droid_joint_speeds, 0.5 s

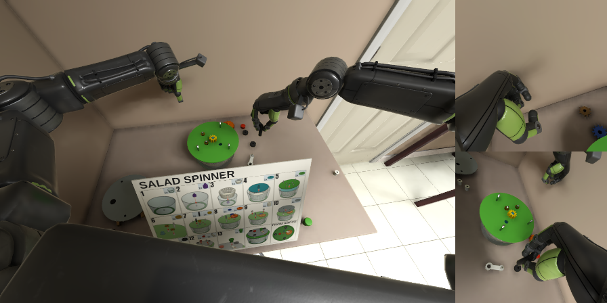R joints 98 38 -101 105 94 -45 1, 471 -43 209, 0 0 -100, 42 91 0, 3, tips 15 37 124, 24 55 126, 6 56 125, -10 43 56, -22 42 51. L joints 84 46 -86 94 49 -81 79, 590 273 192, 1 0 -100, -88 -48 -1, 9, tips 17 -30 106, 18 -65 108, 6 -44 74, -10 -40 66, -22 -39 60. Torso joints 452. Base. Head 9 56. Camera 94 11 609, 55 8 -83, 15 -99 0

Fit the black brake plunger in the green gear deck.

[-0.01, -0.61, -0.02, -0.22, -0.28, 0.04, 0.55, 1.00, 0.000, 0.000, 0.000, 0.000, 0.000, 0.000, 0.000, 0.000, 0.000, 0.000, 0.000, 0.000, 0.000, 0.000, 0.000, 0.00, 0.00, 0.00, 0.00, 0.00, 0.00, 0.00, 0.90, 0.000, 0.000, 0.000, 0.000, 0.000, 0.000, 0.000, 0.000, 0.000, 0.000, 0.000, 0.000, 0.000, 0.000, 0.000, -0.002, 0.000, 0.000, 0.000, 0.00, 0.00]
